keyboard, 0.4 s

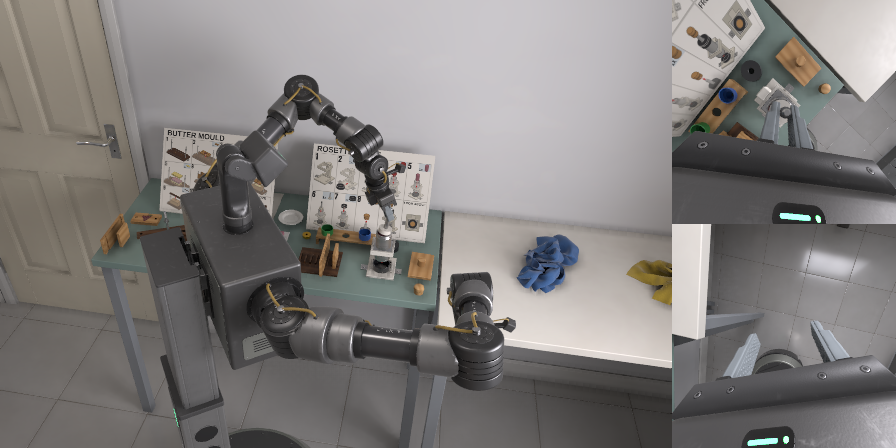R 379 1215 1002, 30 95 8, 26 -1 -97, 72. L 179 1144 1518, 30 95 10, 33 0 -94, 13. Base. Camera 1368, 1 61 79, 100 -1 0

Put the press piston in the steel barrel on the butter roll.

L> a8 f4 s2 i2 l7 x13
